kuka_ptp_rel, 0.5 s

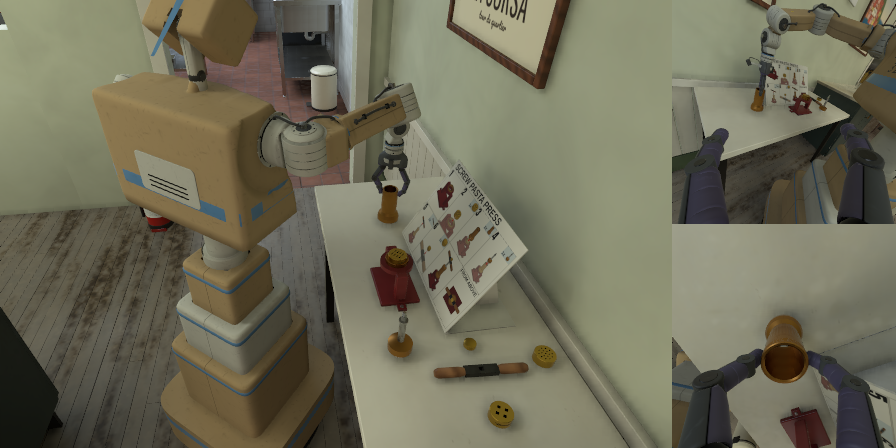R joints 97 20 -120 63 -67 17 -150, 491 -280 117, 0 0 -100, 25 -97 0, 43, tips 0 -30 146, 0 30 146. L joints 47 57 -51 91 -51 49 146, 387 179 256, -2 -98 -18, -94 -4 33, 126, tips 0 75 146, 0 -74 147. Torso joints 498. Base. Camera -628 -756 886, 68 42 -60, 52 -85 0

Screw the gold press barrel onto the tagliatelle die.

R: PTP_REL {A1 13.76, A2 -4.73, A3 -2.41, A4 3.64, A5 -5.35, A6 10.67, A7 5.14}
R: GRIP(28.9)
L: PTP_REL {A1 -0.02, A2 -0.04, A3 -0.05, A4 -0.05, A5 0.01, A6 -0.02, A7 -0.07}
